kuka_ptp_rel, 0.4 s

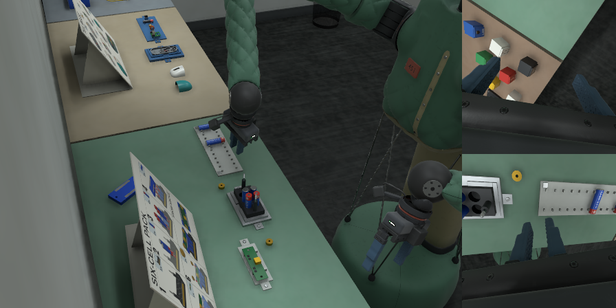R joints 118 26 -126 104 -74 76 57, 746 -96 914, -3 -23 -97, 18 -96 22, 20. L joints 69 79 -61 124 70 -85 139, 677 468 974, 41 9 -91, -90 -6 -42, 110. Torso joints 575. Base. Camera 1331 957 1886, -36 -68 -64, -89 46 2

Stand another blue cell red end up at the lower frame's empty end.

R: PTP_REL {A1 6.63, A2 12.76, A3 -8.63, A4 17.61, A5 -29.78, A6 -11.87, A7 24.24}
L: PTP_REL {A1 -0.03, A2 -0.02, A3 -0.02, A4 -0.14, A5 0.03, A6 0.06, A7 -0.10}
